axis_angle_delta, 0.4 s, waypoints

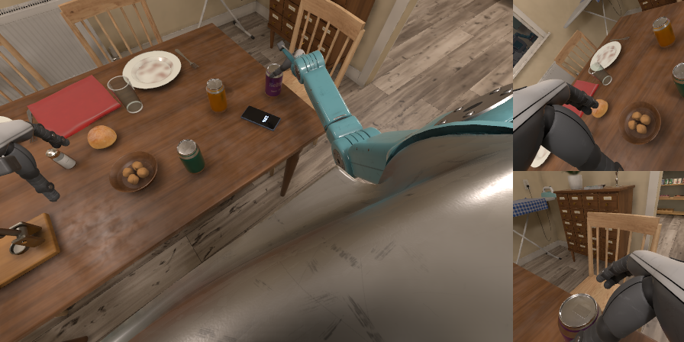R 600 -526 137, 68 18 -71, 26 -97 0, 89, tips 15 -5 125, 21 99 126, 4 99 125. L 480 140 298, 0 0 -100, -94 34 0, 96, tips 15 12 123, 21 -106 124, 4 -106 125. Camera 102 -39 646, 38 -28 -88, -60 -80 0

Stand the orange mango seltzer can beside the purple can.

right position: 0.4 5.9 4.4; rotation: 0.60 0.33 0.73 0.2; gripper: 9.0; index: 0.0 0.0 0.0; middle: 0.0 0.0 0.0
left position: 0.0 0.0 0.0
